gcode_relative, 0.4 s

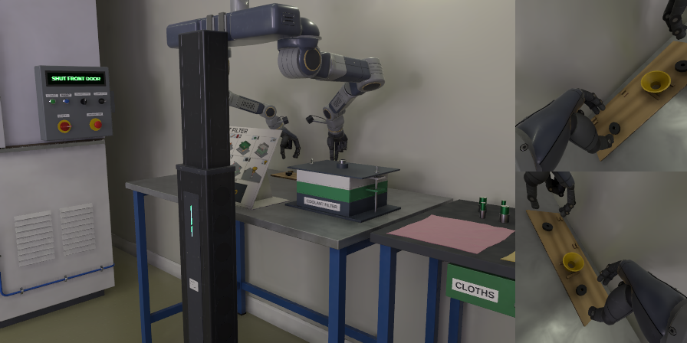R 592 71 977, -1 0 -100, 85 52 -1, 52, tips 15 13 124, 23 80 126, 7 80 125, -10 41 66, -22 40 59. L 594 328 965, -1 0 -100, -99 16 1, 49, tips 15 -14 124, 24 -79 126, 6 -79 125, -10 -40 66, -22 -39 60. Base. Camera -962 -1181 1270, 66 73 -17, 74 -67 -1

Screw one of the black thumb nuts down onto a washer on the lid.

T1 G91 G1 X11.9 Y20.9 Z-45.0 A0.0 B0.0 C0.0 S52.2
T2 G91 G1 X6.1 Y11.5 Z-35.6 A0.0 B0.0 C0.0 S49.2
